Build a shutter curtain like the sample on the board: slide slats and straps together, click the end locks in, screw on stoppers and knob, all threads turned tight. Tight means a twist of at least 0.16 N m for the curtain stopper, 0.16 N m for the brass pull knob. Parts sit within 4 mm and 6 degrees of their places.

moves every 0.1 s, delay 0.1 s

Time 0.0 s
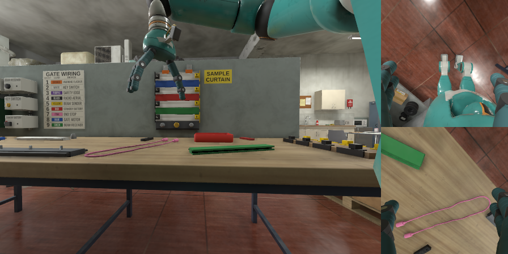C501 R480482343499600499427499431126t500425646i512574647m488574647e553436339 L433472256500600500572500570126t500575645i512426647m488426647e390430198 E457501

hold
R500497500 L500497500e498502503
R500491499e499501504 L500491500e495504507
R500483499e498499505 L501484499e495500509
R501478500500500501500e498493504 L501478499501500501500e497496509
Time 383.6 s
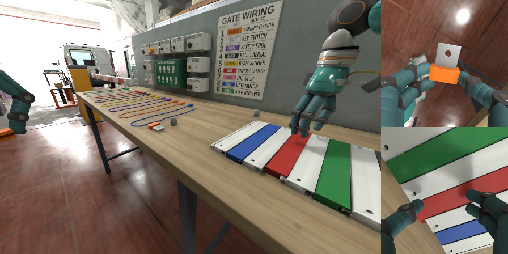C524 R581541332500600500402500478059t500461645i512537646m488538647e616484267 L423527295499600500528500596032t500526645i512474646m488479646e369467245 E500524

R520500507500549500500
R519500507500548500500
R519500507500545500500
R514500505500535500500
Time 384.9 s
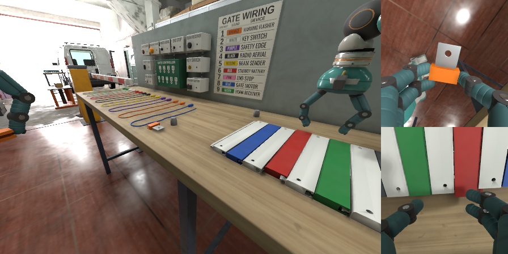C524 R597542339500600500432500573059t500461645i512537646m488538647e615484268 L423527295499600500528500596032t500526645i512474646m488479646e369467245 E500524

R513509514
R509512510
R503514504
R499512498
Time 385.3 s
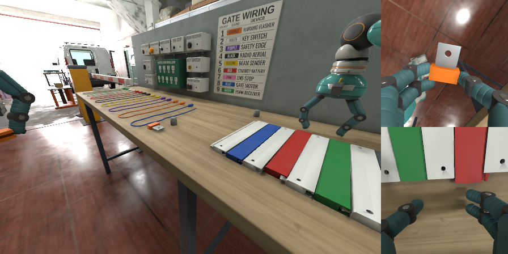C524 R600546343500600500431500573059t500461645i512537646m488538647e612486270 L423527295499600500528500596032t500526645i512474646m488479646e369467245 E500524

R496507496
R495503494
R494501494
R496500496i500501501
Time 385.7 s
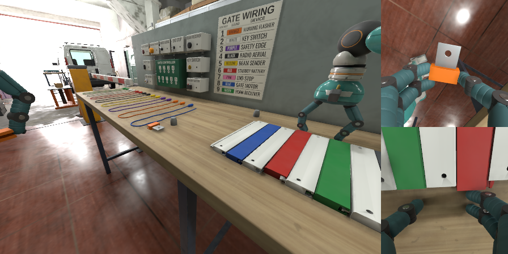C524 R598548341500600500431500573059t500461645i512538646m488538647e614487268 L423527295499600500528500596032t500526645i512474646m488479646e369467245 E500524

hold
hold
R502490502
R504481504500498501500
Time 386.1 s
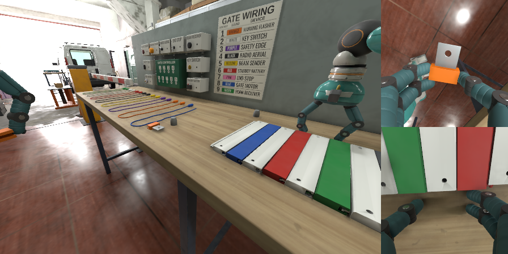C524 R598545341500600500431500572060t500461645i512539647m488538647e614487268 L423527295499600500528500596032t500526645i512474646m488479646e369467245 E500524

R502482502500492500500
R497490498500483500500
R490494494500470500500
R485497490501458500500
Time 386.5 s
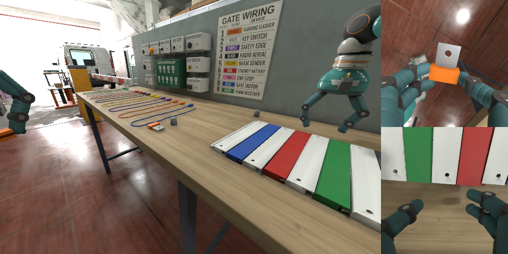C524 R595541339500600500410500544060t500461645i512539647m488538647e615484268 L423527295499600500528500596032t500526645i512474646m488479646e369467245 E500524

R484499487501453500500
R483499487500451500500
R483499487500451500500
R483500487500451500500
